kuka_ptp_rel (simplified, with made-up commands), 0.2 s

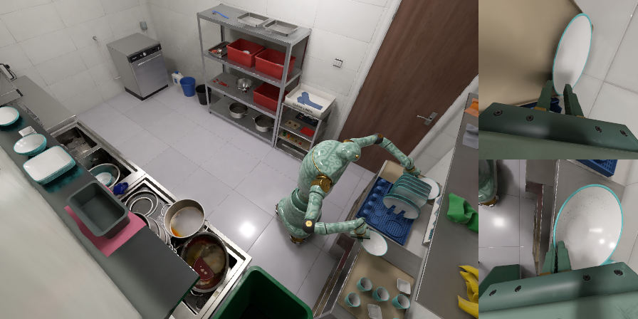R joints 64 77 -38 120 117 -100 137, 479 -350 986, 35 19 -92, 85 34 40, 2. L joints 98 65 -99 78 77 -46 -46, 666 507 900, 67 13 -73, 74 3 68, 23. Torso joints 253. Base. Camera 214 -1317 2499, -40 50 -76, 78 63 1

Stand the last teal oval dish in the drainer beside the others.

R: PTP_REL {A1 -0.03, A2 0.04, A3 0.01, A4 -0.02, A5 0.00, A6 0.05, A7 -0.06}
R: GRIP(0.0)
L: PTP_REL {A1 -4.45, A2 -1.86, A3 0.38, A4 -4.71, A5 -3.18, A6 7.69, A7 1.96}
